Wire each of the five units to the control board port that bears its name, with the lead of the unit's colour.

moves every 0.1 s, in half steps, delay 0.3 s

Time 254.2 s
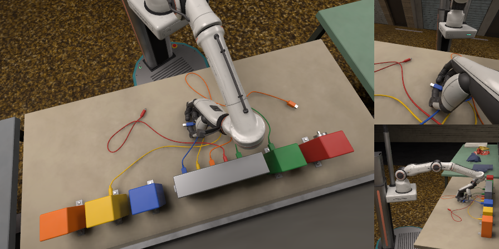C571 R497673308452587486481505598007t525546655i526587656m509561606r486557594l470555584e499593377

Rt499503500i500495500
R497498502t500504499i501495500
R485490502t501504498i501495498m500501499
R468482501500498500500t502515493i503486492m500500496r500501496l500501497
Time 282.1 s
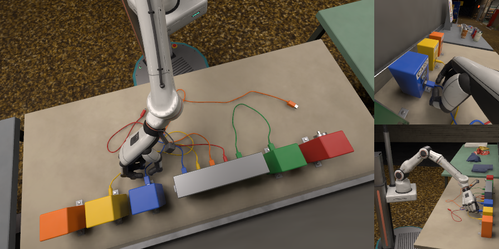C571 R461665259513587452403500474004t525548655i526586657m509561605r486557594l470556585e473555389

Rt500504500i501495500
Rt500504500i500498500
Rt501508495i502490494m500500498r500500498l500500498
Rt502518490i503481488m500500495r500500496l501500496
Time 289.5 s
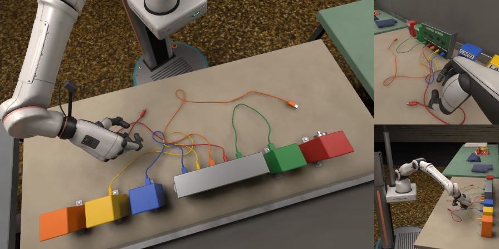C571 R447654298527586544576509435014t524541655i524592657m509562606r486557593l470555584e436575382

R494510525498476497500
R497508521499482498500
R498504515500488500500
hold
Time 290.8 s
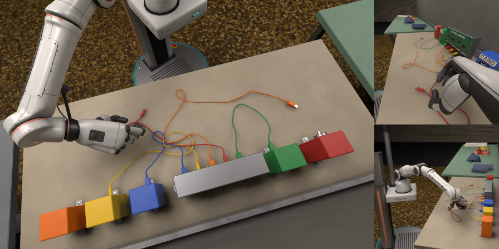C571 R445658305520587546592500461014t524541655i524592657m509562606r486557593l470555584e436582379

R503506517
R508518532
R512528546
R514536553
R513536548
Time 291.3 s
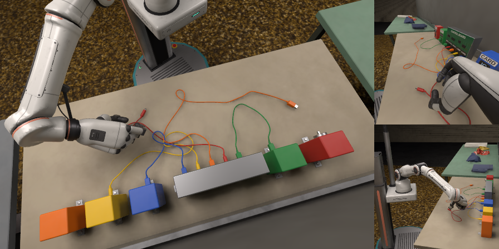C571 R445660307519587546592500461014t524541655i524592657m509562606r486557593l470555584e436578381

R512534535
R508528521
R506524513
R501514506
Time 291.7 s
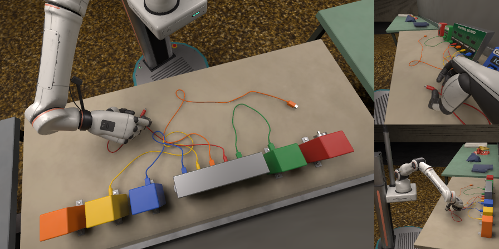C571 R448667316520587546592500461014t524541655i524592657m509562606r486557593l470555584e437571384

R500508504
R501502502
hold
hold
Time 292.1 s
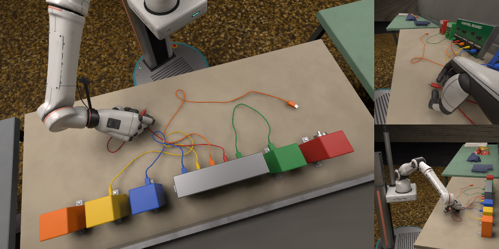C571 R449673319520587546592500461014t524541655i524592657m509562606r486557593l470555584e437571384

Rt500502500i500497500
Rt500504500i501495500
hold
Rt500503500i501495500
Rt499502500i500495500
Rt499502500i500495500
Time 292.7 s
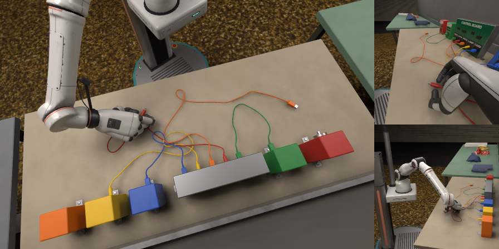C571 R449673319519587546592500461010t525544655i525589656m509562606r486557593l470555584e437571384

Rt499503500i500495500
Rt500504500i501495500
Ri501495500
Rt500504500i501495500
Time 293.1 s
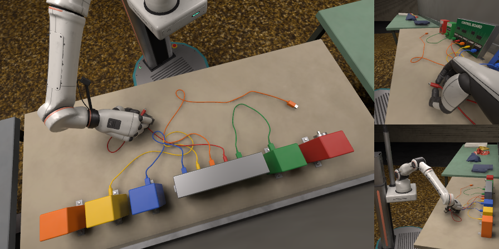C571 R449673319519587546592500461005t525546655i525584657m509562606r486557593l470555584e437571384

Rt500499500i500499500
Rt500509496i501491495m500500498r500501498l500500498
Rt501518490i503483488m500499495r500500496l501500496
R499500503t502522489i504480487r500500496
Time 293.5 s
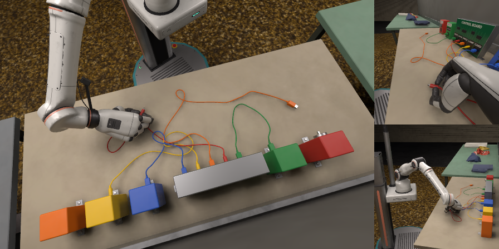C571 R449673319519587546592500461000t525550655i526579657m509562606r486557593l470555584e437571384

R499494503t502517492i502485491m500500495r500500496l501501496
R501474502t501514494i500487493m500500495r500500496l501501496
R504450502500502500500t501512495i499489495r500501496
R518434503500514500500t502512494i497489494m500500496r500501496l500501497
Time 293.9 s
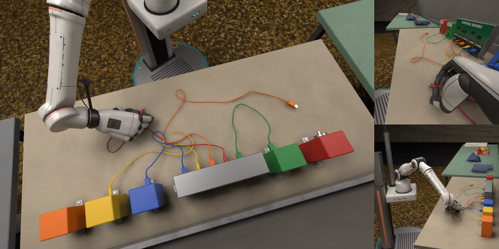C571 R449673319520587546592500461000t525551654i528577656m509561601r486557590l470555581e437571384

R534428505500528500500m500500496r500501496l500501497
R546442507500534500500t503513494i502488493m500500496r500501496l500501497
R554460507500536500500t503516492i503486491m500500496r500501496l500501497
R555472506500536500500t504519491i504483490m500501497
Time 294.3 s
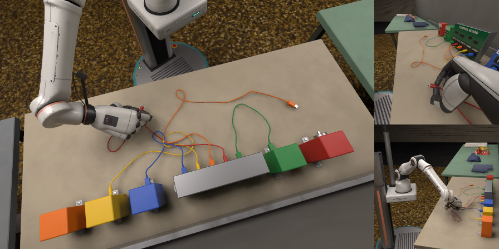C571 R452662319523587544589500454000t524551654i526577656m509561595r486558585l470557576e439560390

R554476507499536498500t504521489i504481488r499502498l500501498
R552478508499536498500t505523487i505479486m500502498l500501499
R554478507498536501500t505526485i506476484r499502499
R558478506498536501500i505476484r500502499
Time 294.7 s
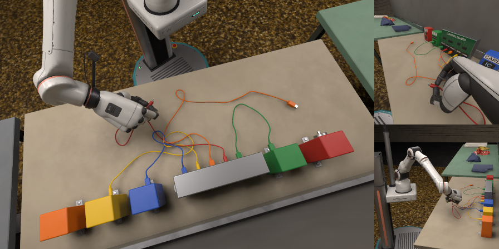C571 R463654320533587538575500434000t524551654i526577656m509562591r486558581l469558573e444549398

R558480506498534501500
R558480506498530501500
R554480507498526501500
R545484505500520500500
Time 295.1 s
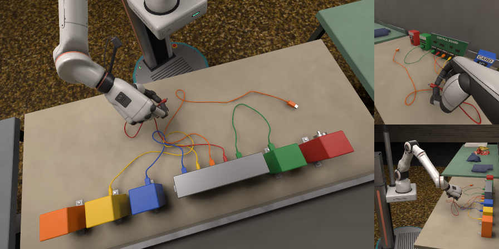C571 R477649320543586526552500414000t524552654i526577657m509564589r486561579l469559572e453536412

R535488504500514500500
R518492503
Rt504524487i504478485
R501498502t504521488i504480487m500501499
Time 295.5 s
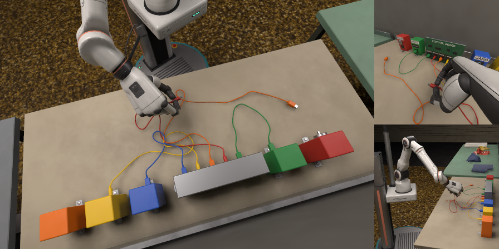C571 R487646321547586519537500407000t524552654i527577657m509564589r486561579l469559572e458532419

Rt504517491i503484490m500501498r499501498l500501499
Rt503513494i502488493m500501497l500501498
Rt503511495i502489494m500500499l500501499
R498500501m500500501r500500501l501500500
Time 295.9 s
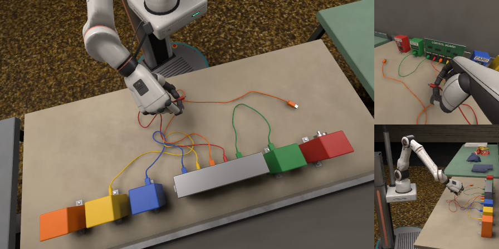C571 R489645321547587517534500406000t524552654i526577657m509564589r486561579l469559572e459531421

hold
R500498500
R500498500
Rt502512494l501499501
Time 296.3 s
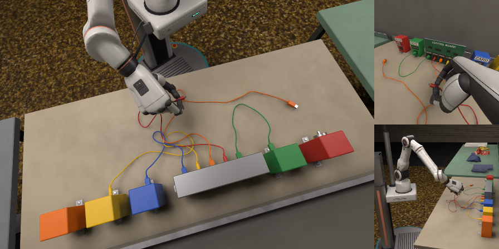C571 R489645321547587517534500406000t525551654i526577657m509565587r485562578l468560571e459531421

hold
hold
B502503500
B508512500
B517524500
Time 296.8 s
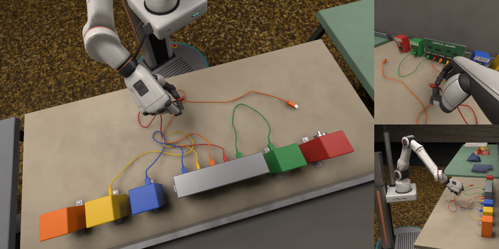C571 R489645320547586517534500406000t525551654i526577657m509565588r486562579l469559572e459531420

B525535500
Rm500499501 B530542500
B532546499
B533546499
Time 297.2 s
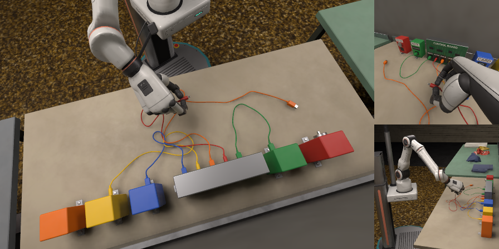C571 R495645321548586517534500406000t525551654i526577657m509565588r486562579l469559572e465531421

B529541500
B524534500
B516523500
B508511500
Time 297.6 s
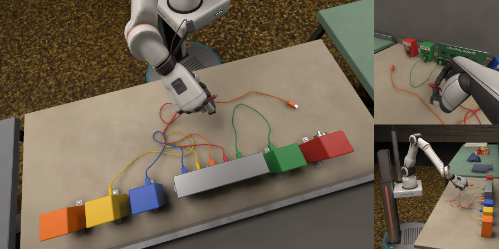C571 R523645321547587517534500406000t525551654i526577657m509564589r486562579l469559572e495531421

hold
hold
hold
hold
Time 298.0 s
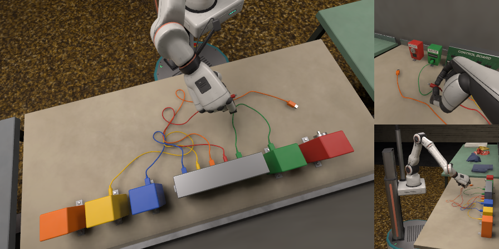C571 R533645321547587517534500406000t525551654i526577657m509564589r486562579l469559572e503531422

hold
hold
R519500505502508499500
R540502508504518500500
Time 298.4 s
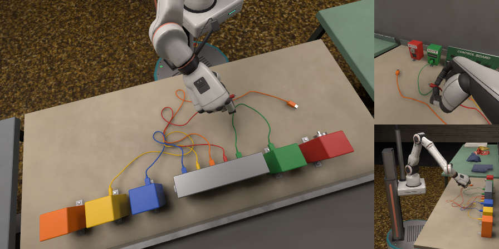C571 R533645321547587517534500406000t525551654i526577657m509564589r486562579l469559572e502531421

R554502511510524501500t502513494i502488493
R557500512514530500500t502516492i503485491
R551502511519532500500t503518490i504483489
R546502509520530502500t503521489i504481488
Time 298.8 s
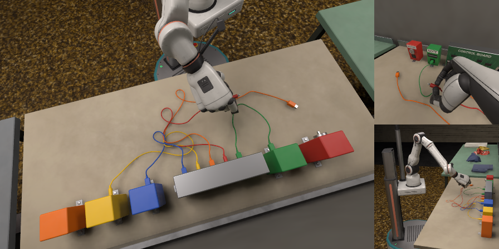C571 R539646322549586516525503403000t525551654i526577657m509564589r486562579l469559572e506529425

R542502507521528503500t504523487i505478486
R540500508521530503500t504526486i505476484
R536500506519528505500
R535500507518526506500
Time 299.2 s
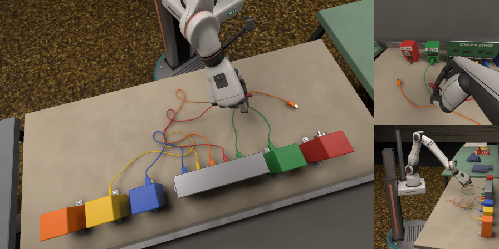C571 R550647324553583516502518402000t525551654i526577657m509564589r486562579l469559572e510527429

R534502505516526507500t504525485i505476483
R534502505515528509500
R533502503514526510500
R533504503509526511500
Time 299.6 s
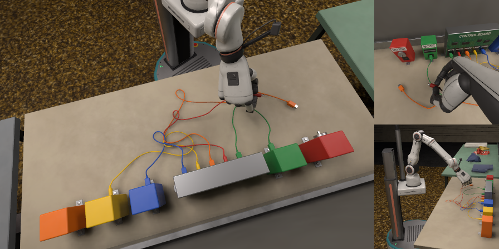C571 R557647325554583517484530406000t525552655i527578657m509564589r486562579l469559572e513527431

R534504505506528510500
R534504505503528512500
R534504502500528512500
R536506501497528514500
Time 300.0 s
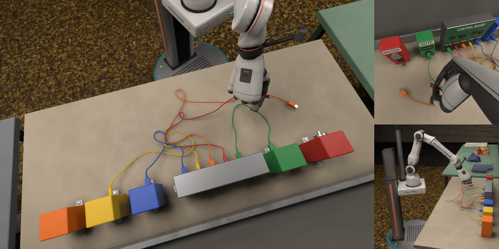C571 R565648326552585514463537415000t525552655i526577657m509564589r486562579l469559572e517527431

R535506500492528514500
R537506498490530514500
R538508500484530512500
R538510500482530513500
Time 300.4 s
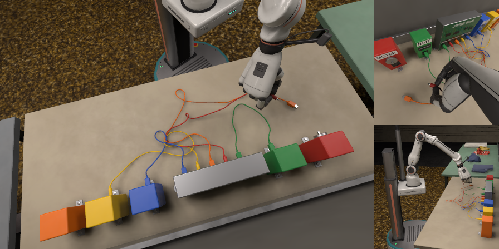C571 R574650325545589502441532426000t525552655i526577656m509564589r486562579l469559572e524528430

R538510497481532512500
R539512495480530510500
R541514494479530508500
R542516493478530506500
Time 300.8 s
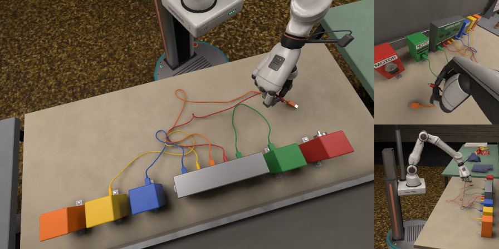C571 R581651324536592485425520437000t525552655i526577656m509564589r486562579l469559572e530530429

R549518491480532505500
R551520487484530505500
R551520483488526503500
R544520475491520501500
